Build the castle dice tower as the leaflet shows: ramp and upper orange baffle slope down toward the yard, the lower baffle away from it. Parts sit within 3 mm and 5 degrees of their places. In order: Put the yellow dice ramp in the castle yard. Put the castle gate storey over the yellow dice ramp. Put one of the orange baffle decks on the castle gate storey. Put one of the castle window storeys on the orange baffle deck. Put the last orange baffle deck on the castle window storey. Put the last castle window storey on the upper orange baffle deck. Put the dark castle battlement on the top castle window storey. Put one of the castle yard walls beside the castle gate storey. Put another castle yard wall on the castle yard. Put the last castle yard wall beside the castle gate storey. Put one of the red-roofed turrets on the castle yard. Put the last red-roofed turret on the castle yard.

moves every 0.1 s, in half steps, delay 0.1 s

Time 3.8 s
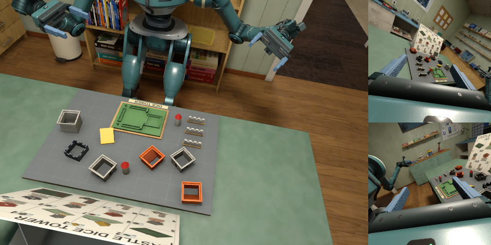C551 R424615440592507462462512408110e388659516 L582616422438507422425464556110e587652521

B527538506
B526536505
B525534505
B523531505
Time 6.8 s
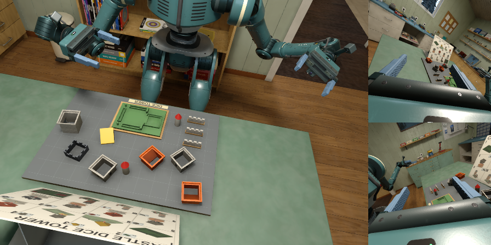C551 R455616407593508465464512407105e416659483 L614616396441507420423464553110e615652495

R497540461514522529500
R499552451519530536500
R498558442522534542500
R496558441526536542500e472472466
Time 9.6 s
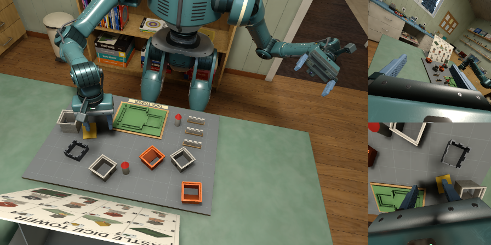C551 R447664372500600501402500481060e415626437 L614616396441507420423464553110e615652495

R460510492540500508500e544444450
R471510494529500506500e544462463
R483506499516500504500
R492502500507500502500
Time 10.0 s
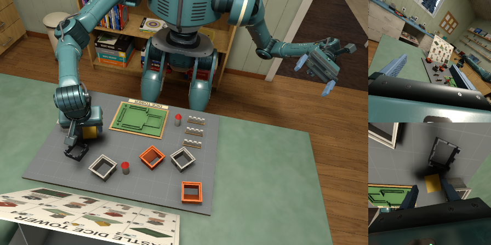C551 R439666370495595530402500481060e423614427 L614616396441507420423464553110e615652495

hold
hold
R499502498500500500500
hold
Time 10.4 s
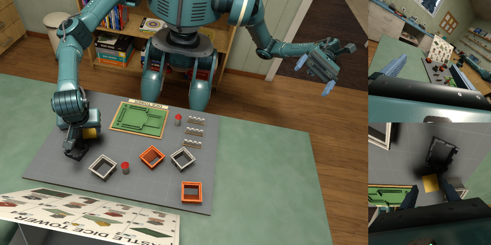C551 R438666370494594533402500481060e425613426 L614616396441507420423464553110e615652495

R500500500
hold
hold
R499508502500500500491
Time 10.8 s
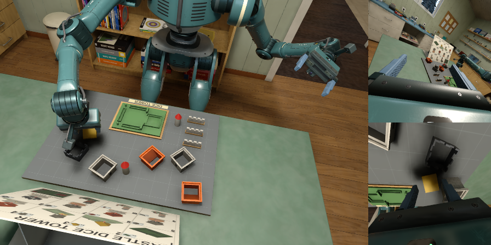C551 R438667370494594533402500481060e425613425 L614616396441507420423464553110e615652495

R497516505
R499524511
R497530513
R496528516
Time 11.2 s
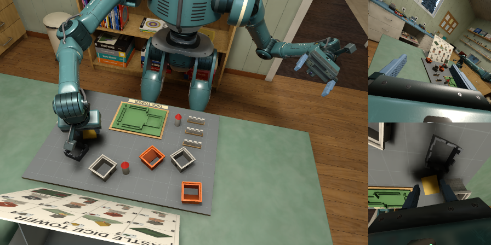C551 R437670372494594533402500481051e424615426 L614616396441507420423464553110e615652495

R496522516
R497514513
R499508511
R500504506
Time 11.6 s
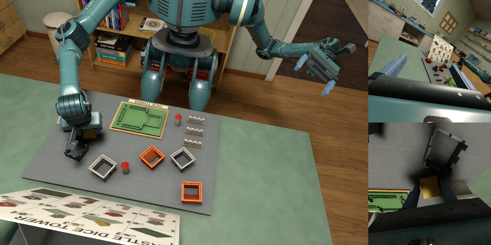C551 R437674375494594533402500481051e421618429 L614616396441507420423464553110e615652495

R499502504
hold
R500500500502502499487
hold
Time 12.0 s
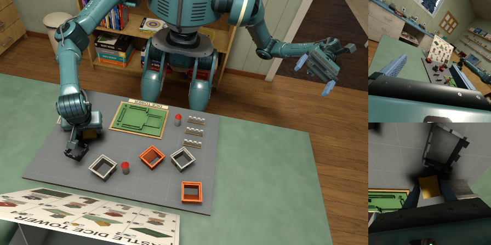C551 R436675376494594533402500481051e420619430 L614616396441507420423464553110e615652495

R502500499500500500500
hold
hold
R498500501500500500494
hold
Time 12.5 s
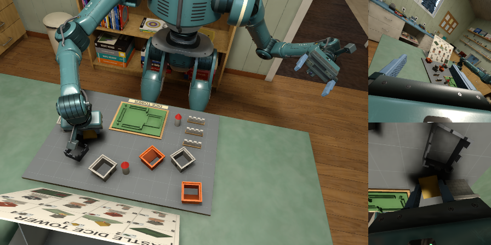C551 R437675376494594533402500481043e421619429 L614616396441507420423464553110e615652495

hold
hold
R507492496
R513478496500502500500
R518458499500510500500e494470493
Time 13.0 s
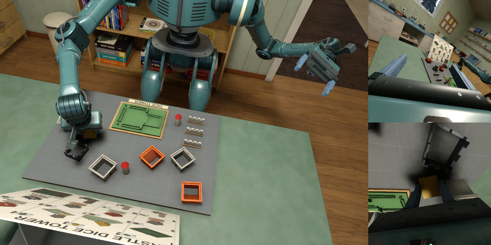C551 R437674375494594534402500481043e421619429 L614616396441507420423464553110e615652495

R520444505500520500500e484458494
R528446511500538500500e478454496
R540462518502552499500e476464503
R552472521502560499500e475470507
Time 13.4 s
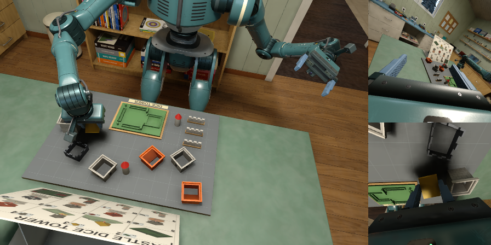C551 R442665376499594534400500496043e418611428 L614616396441507420423464553110e615652495

R560478523501562498500e476484511
R565482523499562498500
R563488526500562500500
R563494526502562499500
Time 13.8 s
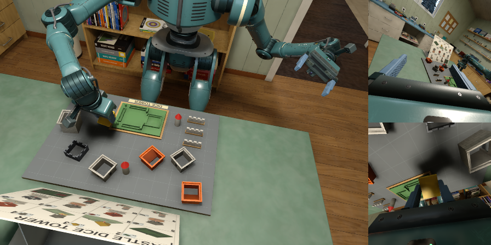C551 R453660380513594531408500539043e413608431 L614616396441507420423464553110e615652495

R565496523501562498500
R564500521500562500500
R562502522500560500500
R562506522502560499500
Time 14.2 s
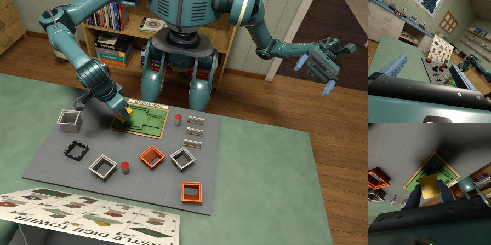C551 R467659385525594522434500575043e409611434 L614616396441507420423464553110e615652495

R562510522501562498500e496530514
R560514521499562498500e499532513
R557518519500560500500
R550522517500556500500
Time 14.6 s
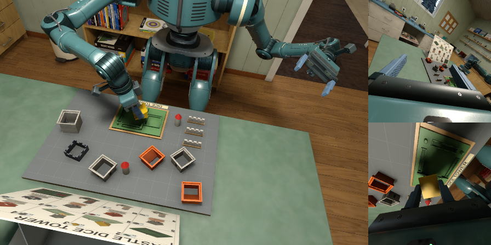C551 R480661390532594509472500596043e408616437 L614616396441507420423464553110e615652495

R544528515501550498500
R530526510501542498500
R518522505500530500500
R509514504500516500500
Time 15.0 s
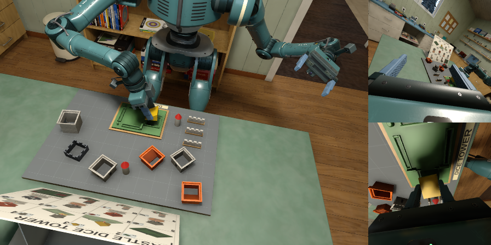C551 R489666393534594497508500600043e409621438 L614616396441507420423464553110e615652495

R504506501500508500500
R500502500
hold
hold
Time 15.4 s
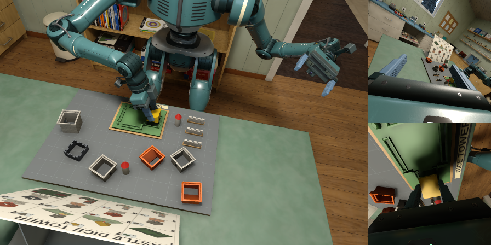C551 R490668393533594494516500599043e410622438 L614616396441507420423464553110e615652495

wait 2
R499502498
R499506496501500502500
R499510496
R499512498
R499512498
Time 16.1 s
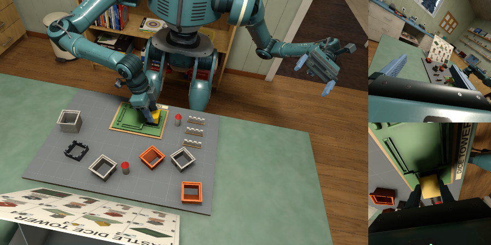C551 R490669393533594495516500599043e410622438 L614616396441507420423464553110e615652495

R500512500
R500512500
R500510500
R500510500
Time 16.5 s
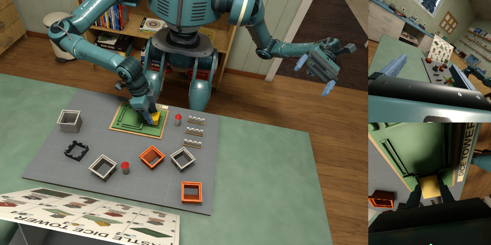C551 R490672393533594495516500599043e410623438 L614616396441507420423464553110e615652495

R500508500
R500506500
hold
hold
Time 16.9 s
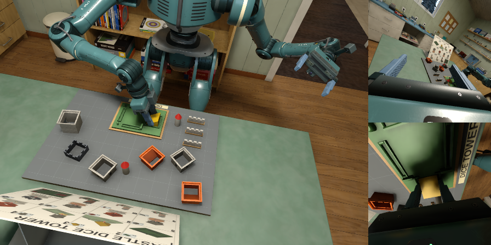C551 R490673393533594495516500599043e411624439 L614616396441507420423464553110e615652495

R500500500500500500515
hold
hold
hold
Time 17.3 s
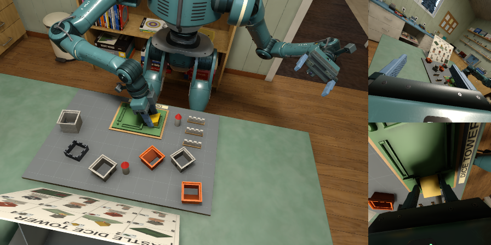C551 R490673393533594495516500599057e411624439 L614616396441507420423464553110e615652495

R501500502
R501490502
R500476500501498502500
R496452499501494502500
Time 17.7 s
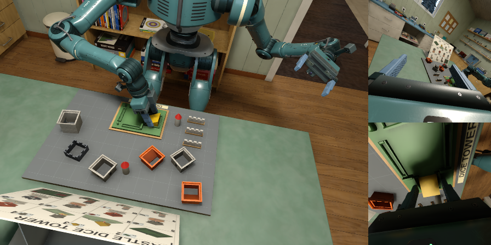C551 R490672393532594495516500599058e411624439 L614616396441507420423464553110e615652495

R492434500502488506530
R473432499499472513500
R456444498499454519500
R434456494500446521500
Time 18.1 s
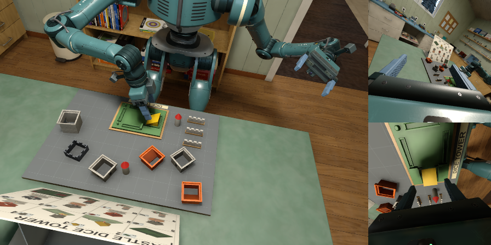C551 R486659393527596499501501600077e410617436 L614616396441507420423464553110e615652495

R423464493498444523500
R414474491494444522500
R412480489491444521500
R409486488489444522500
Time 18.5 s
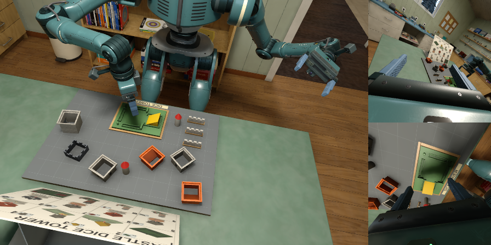C551 R470653391511599504462500592088e407609435 L614616396441507420423464553110e615652495

R409490486489444520500
R411496486486444518500
R413500485484444517500
R412502483482444516500
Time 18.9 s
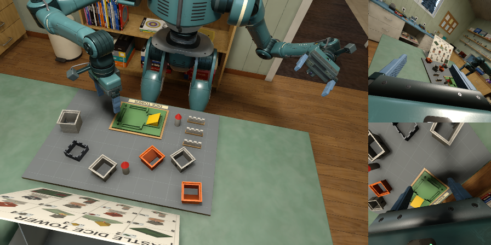C551 R451651388497600497428500570088e400604441 L614616396441507420423464553110e615652495

R412504483481444514500
R417510484480444512500
R420516483480444510500
R429522483481448507500
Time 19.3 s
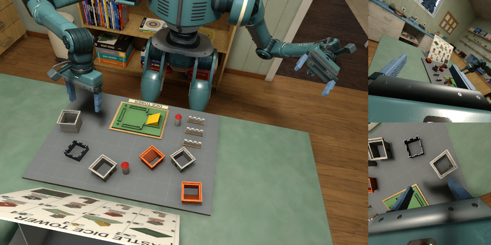C551 R433652385493598481406500535088e391603452 L614616396441507420423464553110e615652495

R438526486483454505500
R454526490486464502500
R471524494490474501500
R486516496494484500500
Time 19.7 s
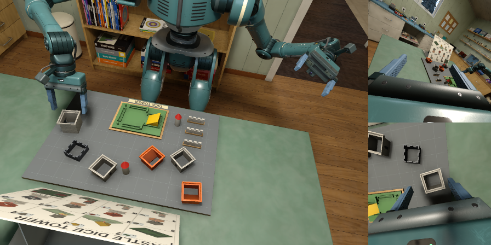C551 R421658382498595468400500506088e385603464 L614616396441507420423464553110e615652495

hold
R499500498498498501500
R500500500
hold
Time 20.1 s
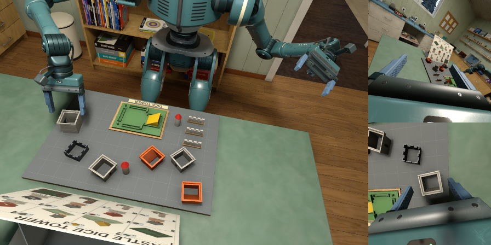C551 R420659382500594466400500500088e384604466 L614616396441507420423464553110e615652495

hold
hold
R499508496500500500486
R498518494500502500500
R498528492
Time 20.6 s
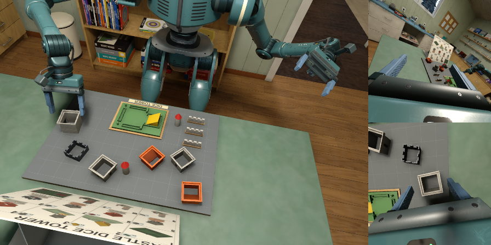C551 R420660381499594466400500501081e384604466 L614616396441507420423464553110e615652495

R500530494
R501528496e501502498
R499524498
R499516498
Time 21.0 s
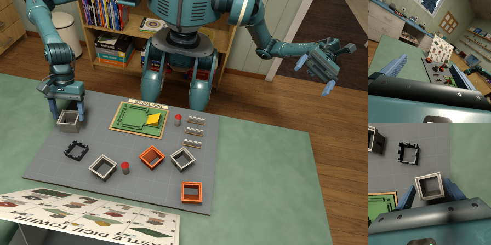C551 R420666381499594466400500501074e385606465 L614616396441507420423464553110e615652495

R500510500
hold
hold
R500500500499500498481
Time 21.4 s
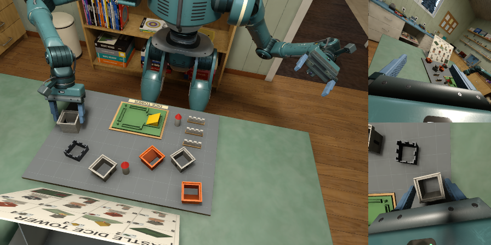C551 R420668380499594466400499501074e385606464 L614616396441507420423464553110e615652495

hold
R500502500
hold
hold
R500502500500500500493
R500502500500500500504
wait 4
R500492500
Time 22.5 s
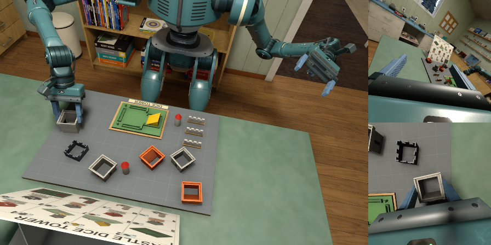C551 R420668380500594466400500501059e385606465 L614616396441507420423464553110e615652495

R502480501
R511458501
R528446505500502500500
R557448509501504502500
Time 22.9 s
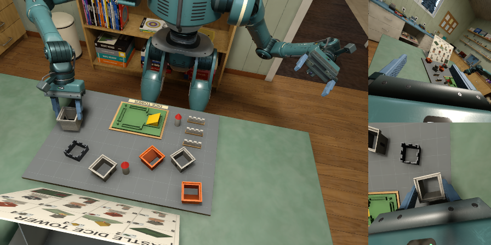C551 R421662381500594466400500501059e384605465 L614616396441507420423464553110e615652495

R585462514501506502500
R600474516500506500500
R605484518500506500500
R605488518500506500500e537504440
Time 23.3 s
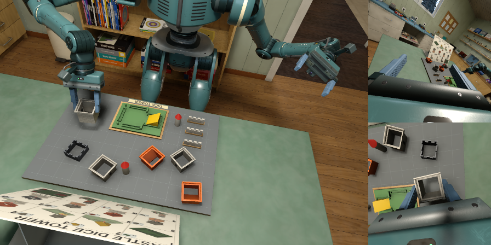C551 R439655384498594466400500506059e388604458 L614616396441507420423464553110e615652495

R604492516500506500500e542500436
R602496517500506500500
R605496518501506498500
R605500518501506498500
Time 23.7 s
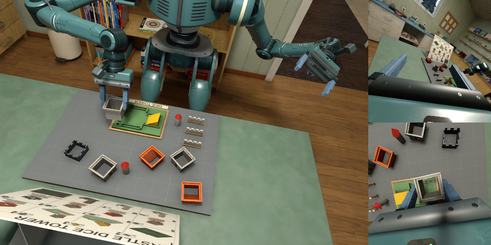C551 R461653387496594466401499510059e396605445 L614616396441507420423464553110e615652495

R602502517500506500500
R594504515500504500500
R582506512500504500500
R563508509500504500500
